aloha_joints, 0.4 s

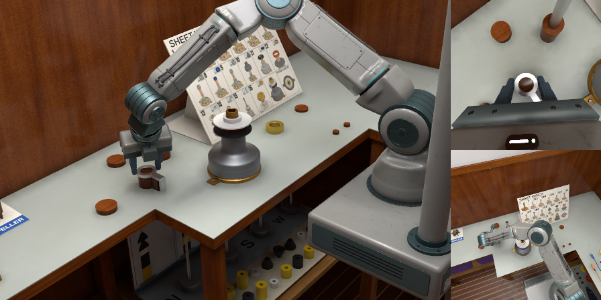R joints -9 50 48 92 -69 64 -67, 563 320 49, 36 -19 -91, -49 -87 -1, 47. Torso joints 492. Base. Camera -462 1132 806, 60 -64 -49, -74 -67 -4
[-0.165, 0.869, 0.834, 1.611, -1.199, 1.117, -1.161, 0.43, 0.492, 0.000, 0.000, 0.000]

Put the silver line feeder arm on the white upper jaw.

[-0.127, 0.792, 0.869, 1.642, -1.143, 1.139, -1.199, 0.32, 0.492, 0.000, 0.000, 0.000]
